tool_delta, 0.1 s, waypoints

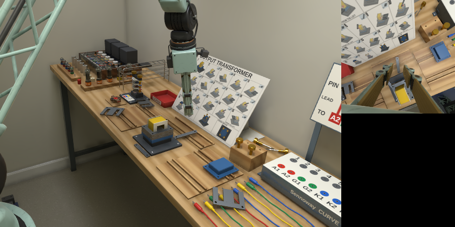R 89 489 1049, 15 98 10, 1 10 -99, 40. Camera 639, 2 45 89, 100 -5 0

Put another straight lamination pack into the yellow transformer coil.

R522491560503507476483
